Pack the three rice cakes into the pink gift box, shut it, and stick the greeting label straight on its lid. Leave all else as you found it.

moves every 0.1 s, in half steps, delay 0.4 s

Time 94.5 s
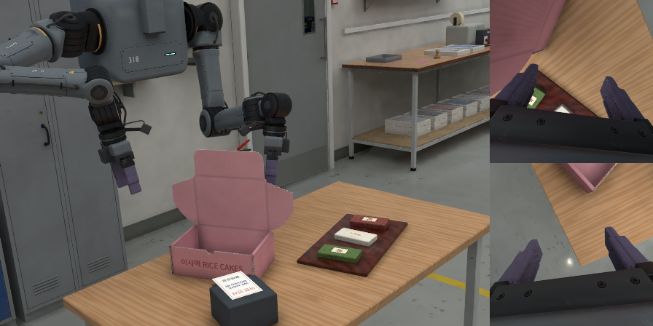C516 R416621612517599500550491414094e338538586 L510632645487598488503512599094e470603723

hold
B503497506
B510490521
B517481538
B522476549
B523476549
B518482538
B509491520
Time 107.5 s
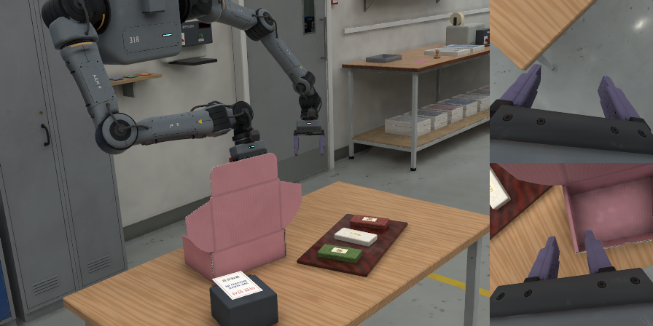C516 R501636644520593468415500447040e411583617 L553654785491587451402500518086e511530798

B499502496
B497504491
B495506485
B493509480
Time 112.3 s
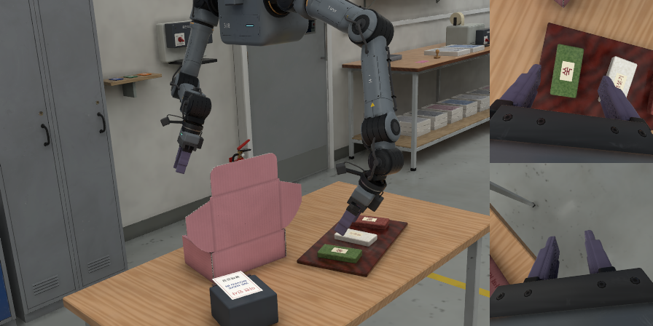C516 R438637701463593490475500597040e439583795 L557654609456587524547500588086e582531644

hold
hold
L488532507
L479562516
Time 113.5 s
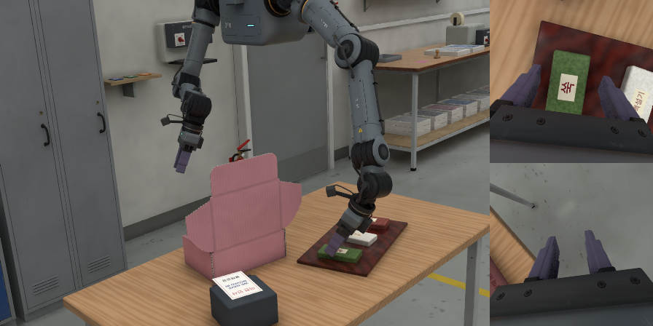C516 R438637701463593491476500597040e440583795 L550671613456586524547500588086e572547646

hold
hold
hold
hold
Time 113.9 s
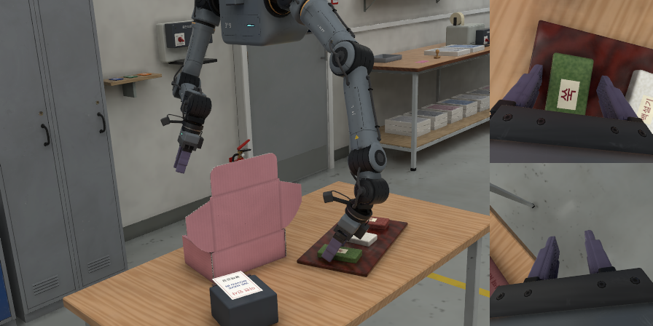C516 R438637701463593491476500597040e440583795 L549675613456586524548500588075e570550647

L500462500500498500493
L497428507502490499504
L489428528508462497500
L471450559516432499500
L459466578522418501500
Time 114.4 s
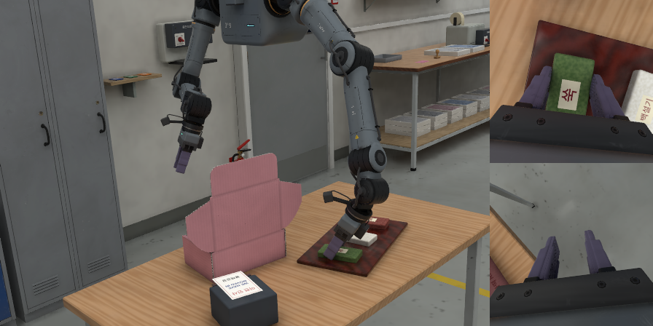C516 R438637701463593491476500597040e440583795 L549675613456586524548500588058e570550647

L460470575522414501500
L462472571522414501500
L466474574523414499500
L464476575522414498500
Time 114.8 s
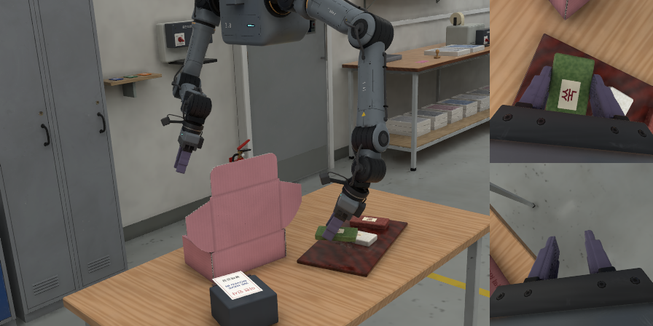C516 R438637701463593491476500597040e440583795 L546662620452586516521494598058e583530644

L458476569517418497500
L436476545498434485500
L414474517477458472500
L398474484463486460500
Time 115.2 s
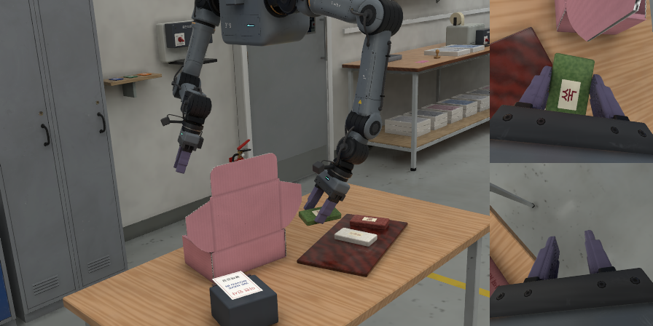C516 R438637701463593491476500597040e440583795 L538655636448585497458478588058e588521645

L394478460457500454500
L397484442463482464500
L404492438474456481500
L422498440486438497500
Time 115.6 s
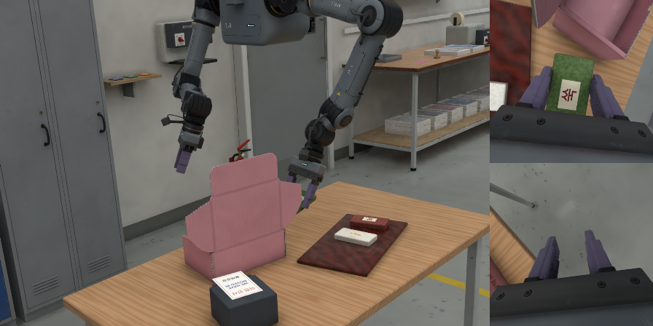C516 R438637701463593491476500597040e440583795 L524650647465589472419485557058e588524645

L444504448496428509500
L457512451501422516500
L456514452500418519500
L448514452500414519500
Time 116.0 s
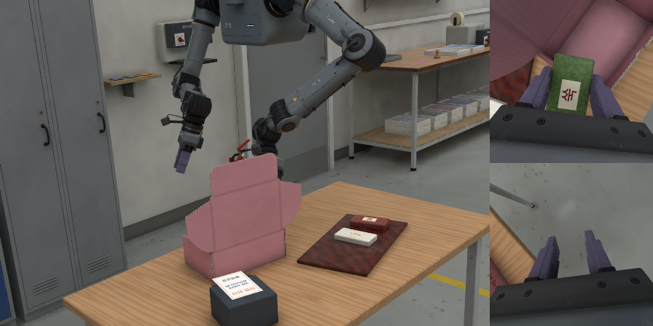C516 R438637701463593491476500597040e440583795 L502647636494584447411520541058e576547648

L448514455500414519500
L462510470500440514500
hold
L499502498500496500500
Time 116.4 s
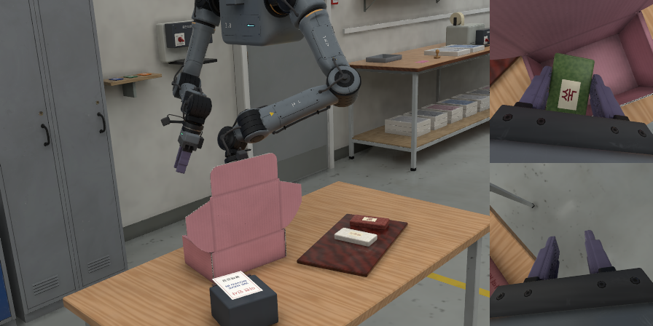C516 R438637701463593491476500597040e440583795 L491648625516585449402509485058e563572666

hold
hold
L500526496
L505564490
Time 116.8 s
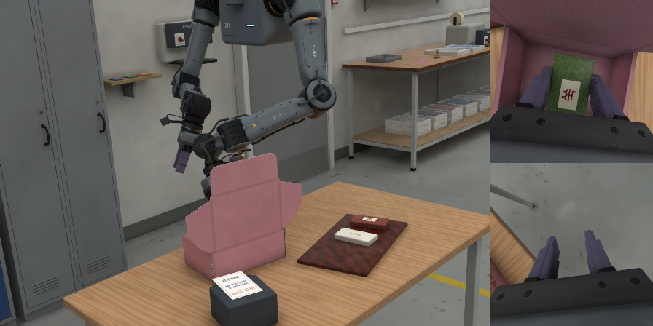C516 R438636701463593491476500597040e440583795 L483650619528587459417500444058e548579671

L509584485
L509588485499502503500
L510578486
L509566487501500502518
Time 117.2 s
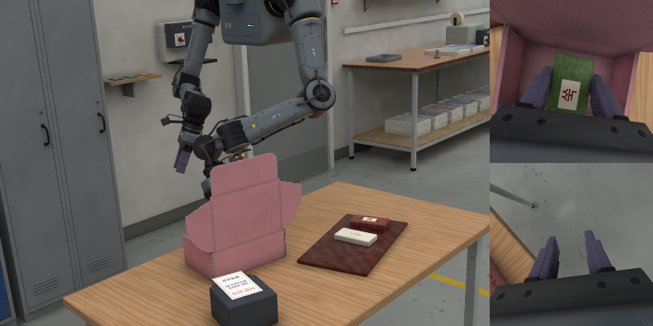C516 R438637701463593491476500597040e440583795 L484653619528587459417501444058e547579670

L505540492
L501514497
hold
hold
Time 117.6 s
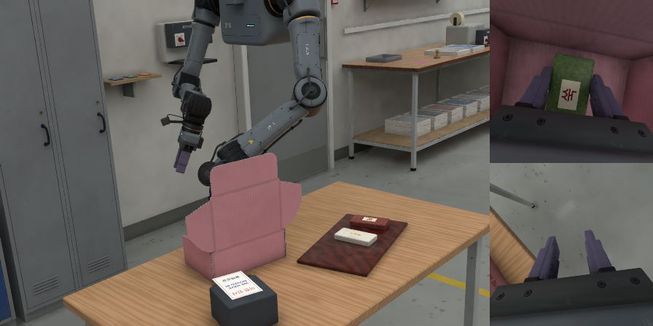C516 R438637701463593491476500597040e440583795 L486671615528587459417500444058e541576666

hold
hold
hold
L497460507
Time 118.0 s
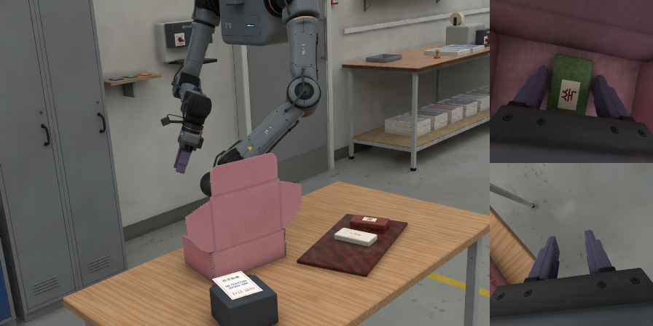C516 R438637701463593491476500597040e440583795 L486676614528587459417500444075e537576666

L496418512497502499500
L492404514497504499500
L486410519499512498510
L475426520498542497500
L470444519496572493500
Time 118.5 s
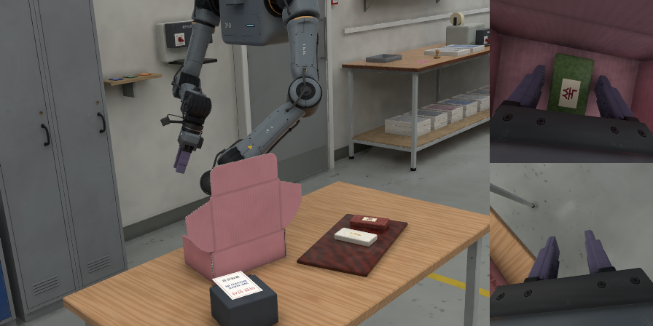C516 R438637701463593491476500597040e440583795 L486673615528587459417500444076e540576666

L470460519496586493500
L470470519497590492500e542426428
L472474523497592492500e536418430
L478478528497592495500e537412434
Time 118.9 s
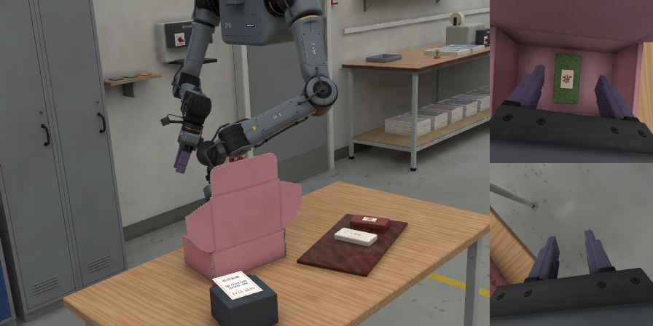C516 R438637701463593491476500597040e440583795 L482654619521586454409500458080e550575666

L501482535498592497500e548408446
L528486544496588498500
L565496551495576503500
L596504555496560509500
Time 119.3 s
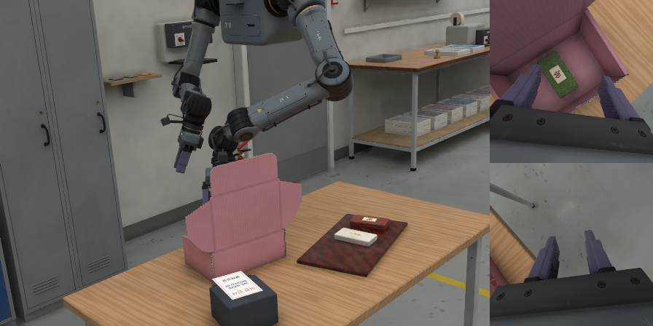C516 R438637701463593491476500597040e440583795 L475646623492584446403505523086e559560651

L612508554498550511500
L613508552496546509500
L611510553495544510500
L611510553496544512500
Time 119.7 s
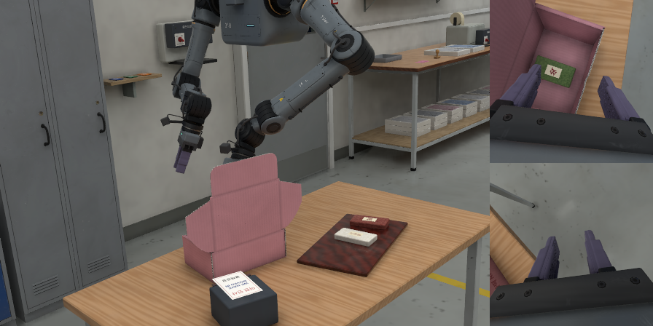C516 R438636701463593491476500597040e440583795 L481643633462583459435508576086e572542643

L614510553498544511500
L616510552496542509500
L617512547498544508500
L617512535499546506500
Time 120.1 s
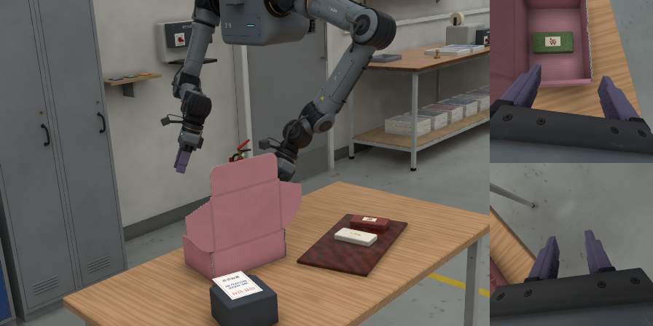C516 R438637701463593491476500597040e440583795 L505645644444578474466507594086e585528644

L614514501498548497500
L611518465499550487500
L602520433500550481500
L595520419499548477500
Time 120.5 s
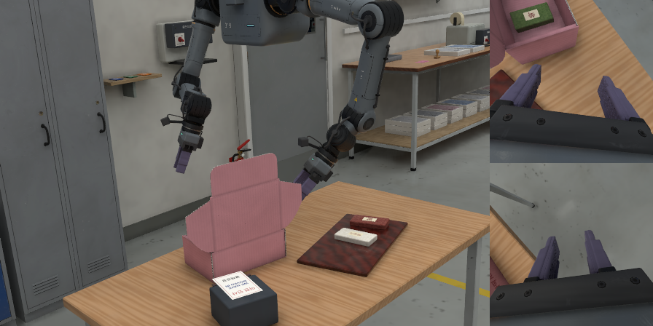C516 R438637701463593491476500597040e440583795 L531647656433574493498507600086e589523646

L592518413498546475500
L585516418499542477500
L552510448500526486500
L516504480
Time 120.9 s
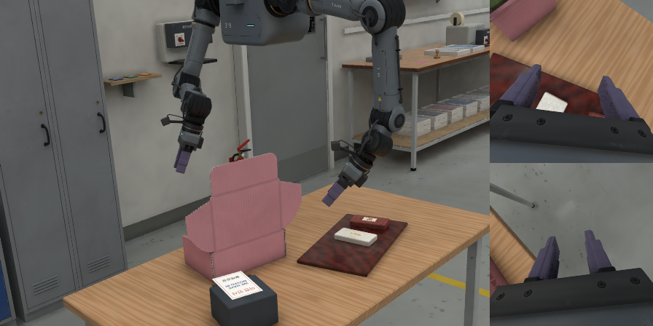C516 R438637701463593491476500597040e440583795 L555651650440578517535507593086e590520646

hold
L498502501499500498500
hold
hold
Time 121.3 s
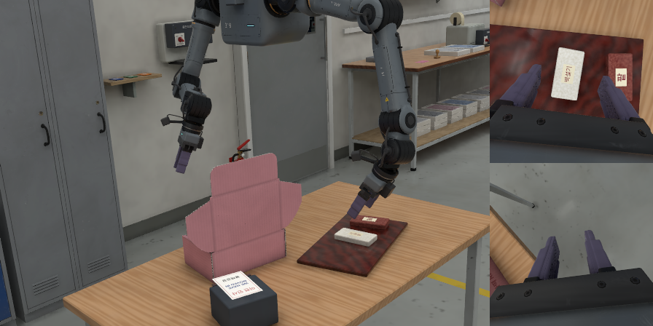C516 R438636701463593491476500597040e440583795 L572654634459586531561500579086e588521644

L488532507
L476562515
L469572522500498500500
L474568519
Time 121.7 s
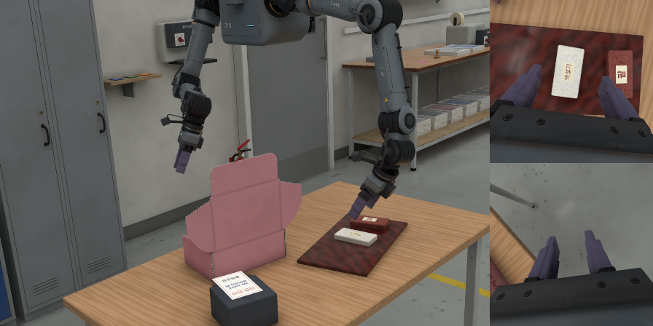C516 R438637701463593491476500597040e440583795 L572654634460586531561500579086e588521644

L482554513
L486540509499500498468
L492522505
L497510502
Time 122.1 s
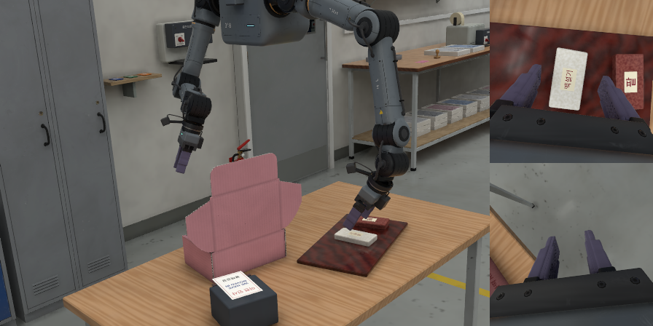C516 R438637701463593491476500597040e440583795 L568665637460586531561500579086e586531646

hold
hold
hold
L500498500500500500493
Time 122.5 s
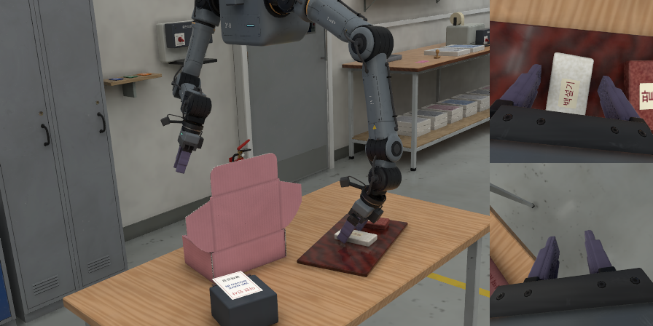C516 R438637701463593491476500597040e440583795 L565674639461587531561499579083e583540648

hold
L500500500500500500504
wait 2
L499460498498496501500
L492424503501488502500
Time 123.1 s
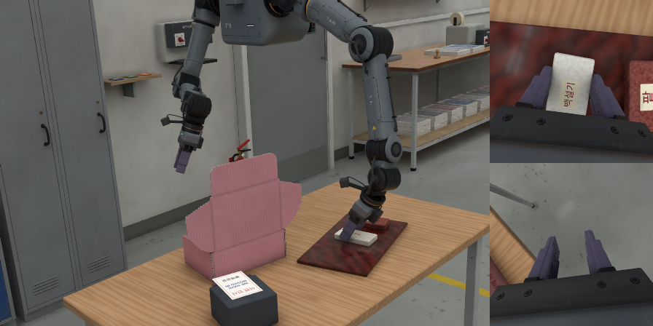C516 R438637701463593491476500597040e440583795 L565674639461587531561499579058e583540648

L468416509505462504500
L433430526510432508500
L414442533513416509500
L406450524513412509500
L393464506508414505500
